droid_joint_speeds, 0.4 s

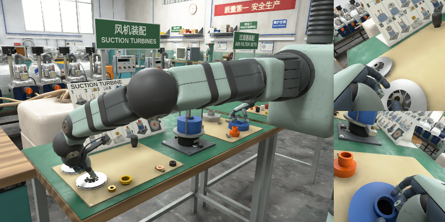R joints 99 65 46 77 23 -45 -92, 467 -353 27, -27 32 -91, 76 65 0, 28, tips 13 12 90, 13 67 91, 5 37 62, -8 34 55. L joints 87 78 65 72 23 -31 -76, 492 468 29, -3 -42 -91, -100 8 0, 16, tips 14 -19 91, 14 -59 92, 5 -37 62, -8 -34 55. Torso joints 745. Base. Camera -164 769 416, 70 -67 -26, -69 -73 1

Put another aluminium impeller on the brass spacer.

[0.02, 0.01, 0.00, 0.01, 0.01, 0.00, 0.00, 0.65, 0.000, 0.000, 0.000, 0.000, 0.000, 0.000, 0.000, 0.000, 0.000, 0.000, 0.000, 0.000, -0.26, -0.03, 0.18, -0.04, -0.09, 0.04, 0.02, 0.79, 0.000, 0.000, 0.000, 0.000, 0.000, 0.000, 0.000, 0.000, 0.000, 0.000, 0.000, 0.000, -0.004, 0.000, 0.000, 0.000]
